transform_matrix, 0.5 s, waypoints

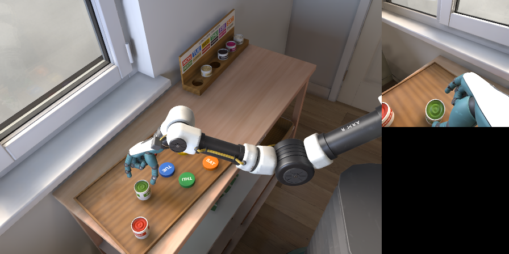R 696 -99 78, 9 44 -89, 98 -21 0, 42, tips 15 8 124, 15 86 126, 6 43 74, -10 40 66, -21 39 59. Base. Camera 403 376 848, 17 -66 -74, -98 -16 -8
matrix: 0.183 0.979 0.094 0.696 0.873 -0.206 0.443 -0.099 0.453 0.001 -0.892 0.078; gripper: 0.042; thumb: 0.015 0.008 0.124; index: 0.015 0.086 0.126; middle: 0.006 0.043 0.074; ring: -0.010 0.040 0.066; little: -0.021 0.039 0.059
base: 0.000 0.000 0.000

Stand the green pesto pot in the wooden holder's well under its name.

matrix: 0.175 0.980 0.089 0.696 0.874 -0.197 0.443 -0.084 0.452 0.000 -0.892 0.056; gripper: 0.033; thumb: 0.015 0.014 0.124; index: 0.015 0.079 0.126; middle: 0.006 0.044 0.074; little: -0.021 0.039 0.060
base: 0.000 0.001 0.000
